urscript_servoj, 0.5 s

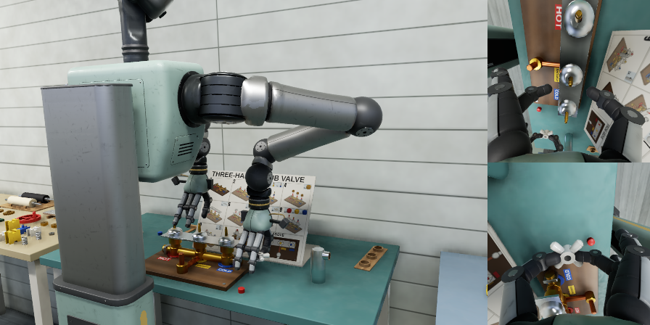R joints 79 54 -119 142 -70 -30 -1, 245 -232 85, -5 1 -100, -99 10 5, 16, tips 0 -19 129, 23 78 145, 0 15 130, -23 78 145. L joints 98 8 -113 125 -67 -1 25, 312 17 156, -7 3 -100, 100 1 -7, 52, tips 0 37 137, 23 -94 137, 0 -33 139, -23 -92 137. Torso joints 824. Base. Camera -732 -697 545, 88 45 -17, 45 -89 -4
servoj([1.3875, 0.9413, -2.0717, 2.4737, -1.2227, -0.5228, -0.0123]) # right
rq_move(222) # right
set_thumb([0.000, -0.019, 0.129]) # right
set_index([0.023, 0.078, 0.145]) # right
set_middle([0.000, 0.015, 0.130]) # right
set_ring([-0.023, 0.078, 0.145]) # right
servoj([1.7162, 0.1414, -1.9678, 2.1768, -1.1736, -0.0197, 0.4294]) # left
rq_move(149) # left
set_thumb([0.000, 0.037, 0.137]) # left
set_index([0.023, -0.094, 0.137]) # left
set_middle([0.000, -0.033, 0.139]) # left
set_ring([-0.023, -0.092, 0.137]) # left
set_torso([0.824])
set_base([0.000, 0.000, 0.0000])

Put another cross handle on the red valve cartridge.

servoj([1.6848, 0.6130, -2.0062, 2.4819, -1.2397, -0.1894, 0.6971]) # right
rq_move(252) # right
set_thumb([0.000, -0.011, 0.125]) # right
set_middle([0.000, -0.001, 0.120]) # right
servoj([1.7990, 0.4661, -1.9902, 2.3065, -1.1972, 0.0046, 0.5362]) # left
rq_move(167) # left
set_thumb([0.000, 0.033, 0.129]) # left
set_index([0.023, -0.103, 0.129]) # left
set_middle([0.000, -0.028, 0.131]) # left
set_ring([-0.023, -0.103, 0.129]) # left
